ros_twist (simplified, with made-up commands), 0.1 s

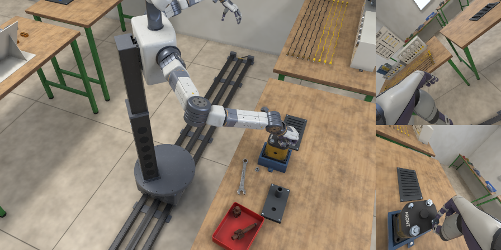R 475 -635 181, -1 0 -100, 100 3 -1, 3, tips 14 34 124, 15 61 125, 7 44 66, -10 40 58, -21 40 53. L 646 425 217, 0 0 -100, -76 65 0, 96, tips 15 10 123, 21 -103 125, 4 -104 126, -13 -104 122, -29 -103 103. Base. Camera -217 -1457 1372, 19 66 -73, 95 -30 -3

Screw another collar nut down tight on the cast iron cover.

right_twist: {linear: {x: -0.002, y: 0.000, z: -0.004}, angular: {x: -0.02, y: 0.00, z: -1.16}}
right_gripper: {position: 0.000}
right_thumb: {thumb_x: 0.000, thumb_y: 0.000, thumb_z: 0.000}
right_index: {index_x: 0.000, index_y: 0.000, index_z: 0.000}
right_middle: {middle_x: 0.000, middle_y: 0.000, middle_z: -0.015}
right_ring: {ring_x: 0.000, ring_y: 0.000, ring_z: 0.000}
right_little: {little_x: 0.000, little_y: 0.000, little_z: 0.000}
left_twist: {linear: {x: 0.000, y: 0.000, z: 0.000}, angular: {x: 0.00, y: 0.00, z: 0.00}}
left_gripper: {position: 0.096}
left_thumb: {thumb_x: 0.000, thumb_y: 0.000, thumb_z: 0.000}
left_index: {index_x: 0.000, index_y: 0.000, index_z: 0.000}
left_middle: {middle_x: 0.000, middle_y: 0.000, middle_z: 0.000}
left_ring: {ring_x: 0.000, ring_y: 0.000, ring_z: 0.000}
left_little: {little_x: 0.000, little_y: 0.000, little_z: 0.000}
cmd_vel: {linear: {x: 0.000, y: 0.000}, angular: {z: 0.00}}
